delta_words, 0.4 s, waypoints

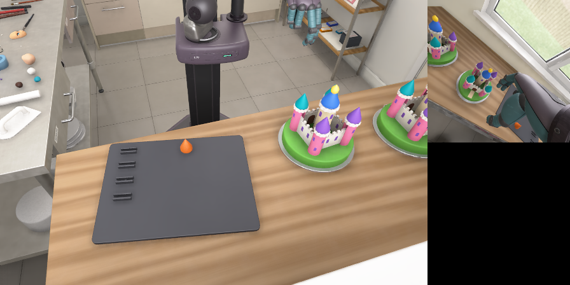R 220 385 707, 0 100 0, 30 0 -95, 70, tips 15 4 124, 23 89 125, 7 89 126, -10 40 66, -21 39 59. Camera 678, -1 76 65, 100 1 0

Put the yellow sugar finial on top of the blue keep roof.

done
